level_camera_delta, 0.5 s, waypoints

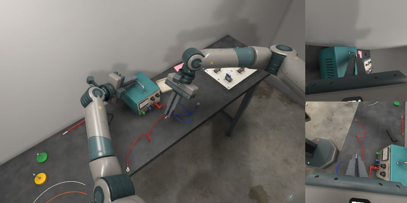R 32 762 507, -36 87 -34, -70 0 71, 8. L -123 707 662, 49 44 75, 35 -89 30, 8. Camera 847, -4 80 60, 100 5 0

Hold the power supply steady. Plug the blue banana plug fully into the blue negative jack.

R477510506499591500492 L501508501499500501493
